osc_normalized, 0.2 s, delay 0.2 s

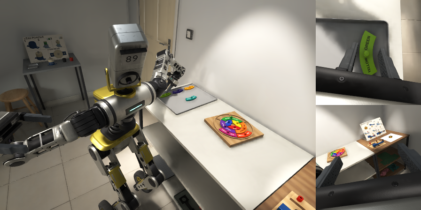R 162 -398 451, 73 68 -7, 68 -73 3, 110. L -178 589 62, -27 -52 -81, -88 47 0, 41. Base. Camera 639 -448 786, -55 63 -55, 74 67 3

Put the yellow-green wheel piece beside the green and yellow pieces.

[0.000, 0.000, 0.000, 0.000, 0.000, 0.000, -1.00, -0.001, 0.005, -0.074, -0.011, 0.007, 0.004, 0.26, 0.000, 0.000, 0.000]
